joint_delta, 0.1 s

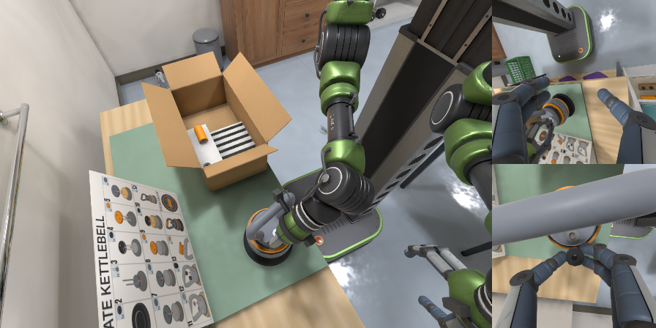R joints -57 22 66 -38 -67 -128, 443 197 183, 5 -15 -99, -98 -19 -2, 18, tips 0 -18 145, 12 17 146, -12 17 146. L joints 46 -14 125 -6 -97 -157, 264 391 263, -15 -40 -90, 30 85 -43, 70, tips 0 44 145, 12 -43 147, -12 -43 147. Torso joints 780. Base. Camera 575 333 776, -18 -52 -83, -92 40 -5

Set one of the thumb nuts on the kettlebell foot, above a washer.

R510487518504502489485t500511496i500490496m500490497 L500500500500500500501t500500500i500500500m500500500 B500500500
